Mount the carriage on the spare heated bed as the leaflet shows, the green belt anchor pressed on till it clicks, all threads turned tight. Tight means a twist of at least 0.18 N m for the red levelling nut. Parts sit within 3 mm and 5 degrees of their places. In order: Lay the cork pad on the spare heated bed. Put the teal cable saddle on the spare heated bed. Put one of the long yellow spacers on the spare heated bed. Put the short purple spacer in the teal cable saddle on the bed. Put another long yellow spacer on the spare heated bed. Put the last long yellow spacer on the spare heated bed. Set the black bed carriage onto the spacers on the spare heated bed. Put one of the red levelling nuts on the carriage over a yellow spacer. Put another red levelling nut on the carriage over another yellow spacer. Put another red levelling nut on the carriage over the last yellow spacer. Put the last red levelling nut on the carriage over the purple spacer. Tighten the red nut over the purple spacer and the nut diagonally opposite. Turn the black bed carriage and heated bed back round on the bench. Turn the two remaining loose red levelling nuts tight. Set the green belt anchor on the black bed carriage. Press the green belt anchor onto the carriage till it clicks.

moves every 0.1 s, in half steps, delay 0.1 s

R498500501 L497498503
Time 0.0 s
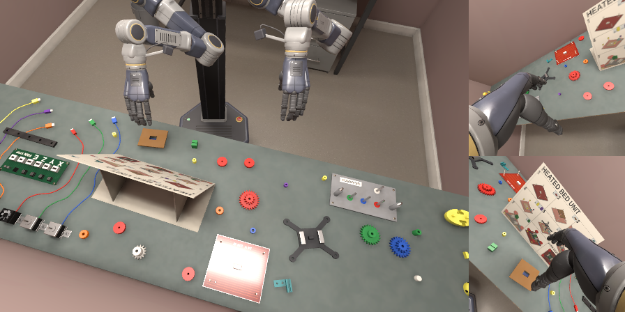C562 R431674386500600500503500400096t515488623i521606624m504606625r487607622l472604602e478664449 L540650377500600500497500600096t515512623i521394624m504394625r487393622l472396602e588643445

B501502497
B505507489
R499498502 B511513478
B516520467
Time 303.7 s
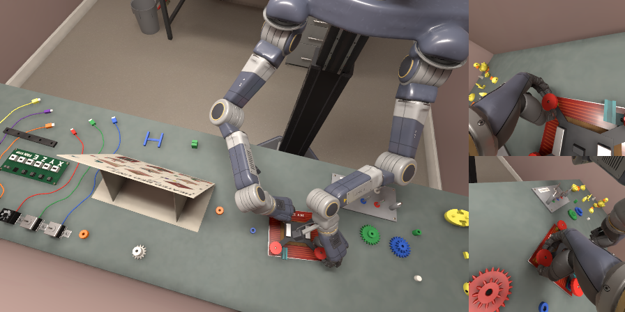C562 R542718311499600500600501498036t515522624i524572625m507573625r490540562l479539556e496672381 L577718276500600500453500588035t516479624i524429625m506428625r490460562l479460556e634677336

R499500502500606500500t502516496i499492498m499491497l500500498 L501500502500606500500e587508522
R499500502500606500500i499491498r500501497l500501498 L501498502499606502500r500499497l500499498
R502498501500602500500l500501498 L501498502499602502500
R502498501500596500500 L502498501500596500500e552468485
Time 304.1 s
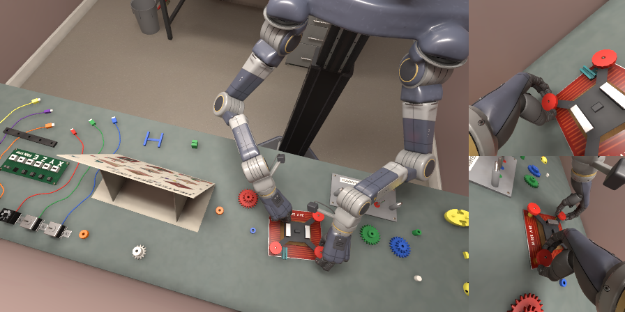C562 R542718311500600500568500426035t515522624i524572625m506572625r490540559l479540553e499685400 L577718277501600500531500595035t515479624i524429625m506428625r490460558l479460553e653680341

R499498502500594500500r499501499l500501499 L502500501502594501500r499499499l500499499
R499498502500592500500 L502500501502590501500
R499498502499590502500e534510481 L502500501502588501500
R499498502499590502500r500501499 L502500499502590501500r500499499l500499499
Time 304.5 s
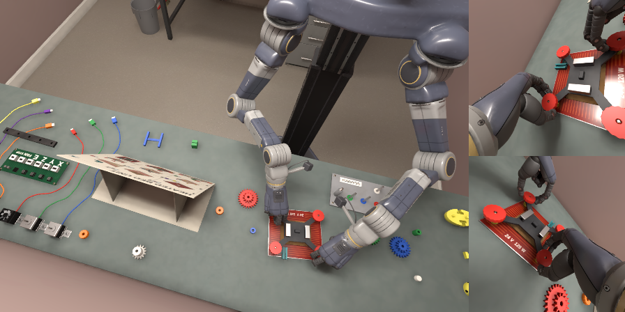C562 R542718311501600500494500400035t515522624i524572625m506572625r490542557l478541551e513693404 L577718277501600500590499545035t515479624i524429625m506428625r490458557l478459552e660670335

R498498501502592501500 L502500499502592501500
R498498501502594501500 L502500501500594500500
R498498501499596502500 L502500501500596500500
R499498502499574502500e525476439 L500498500502574501500
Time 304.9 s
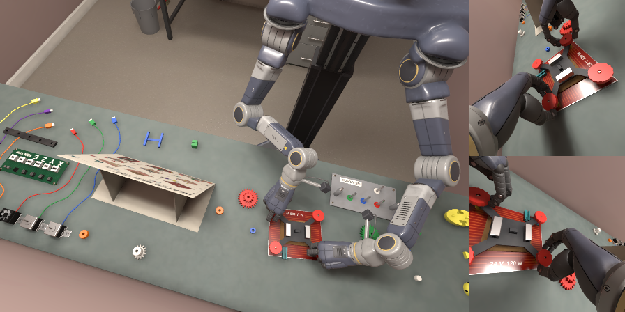C562 R542718311500600500438501422035t516522624i524572625m506572625r490542556l478541551e518692395 L577718277501600499599499485035t516479624i524428625m506428625r490458556l478458551e652664328

R499498502500536500500 L500496500502534501500
hold
L501498502500502500500
hold
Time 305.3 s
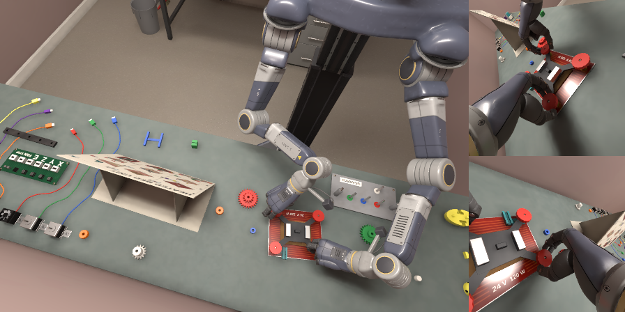C562 R542718311500600500415500447035t516522624i524572625m506572625r490542556l478541551e521689387 L577718277500600500588500453035t516478624i524428625m506428625r490458556l478458551e642659323

hold
R499498502500498500500t500509498i500496499m500496499 L501498502501496498500t500492499i500505499m500504499
R499498502500494500500t500501500i500500501m500499500 L501498502501494498500t499500500i500501500m500501500
R498496501500488500500t500499500i500502500m500502500 L501496502502488501500t500501500i500498500m500499500
